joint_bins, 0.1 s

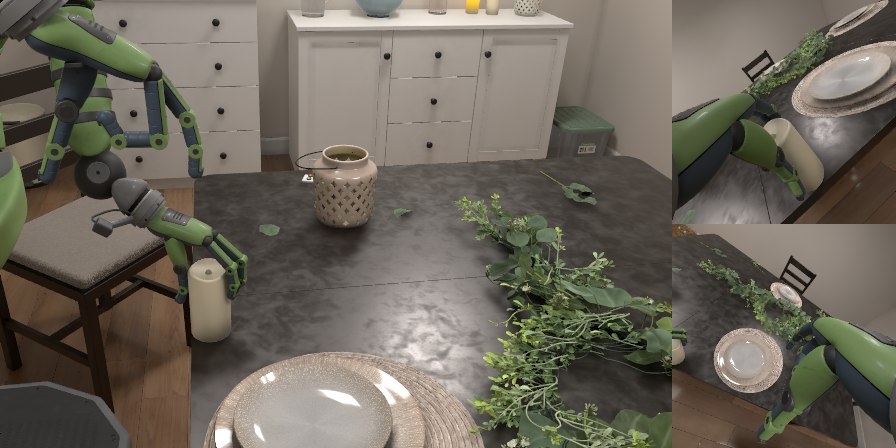R joints 10 -11 -17 104 -1 45 -35, 458 -529 1189, 0 0 -100, 100 0 0, 85, tips 15 -28 141, 15 110 144, 7 34 83. L joints -50 59 -2 111 -125 41 145, 521 -220 836, 25 -8 -97, -92 29 -26, 77, tips 15 10 143, 23 -82 144, 6 -82 144. Torso joints 453. Camera 549 -1157 1450, 17 87 -47, 98 -18 3

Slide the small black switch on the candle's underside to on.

128 129 127 127 129 129 127 181 128 130 128 127 126 128 128 128 128 128 128 128 128 128 128 127 144 128 122 130 128 132 127 128 131 128 128
